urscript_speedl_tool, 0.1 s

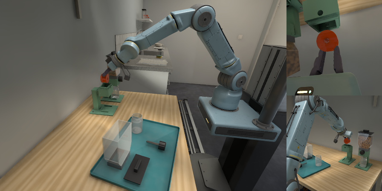R -189 224 719, -71 70 8, -12 0 -99, 23. Camera 1291, 2 43 90, 100 -4 0

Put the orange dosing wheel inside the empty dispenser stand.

speedl(in_tool([0.032, 0.001, 0.032, 0.04, 0.03, -0.04]), a=5)
rq_move(183)
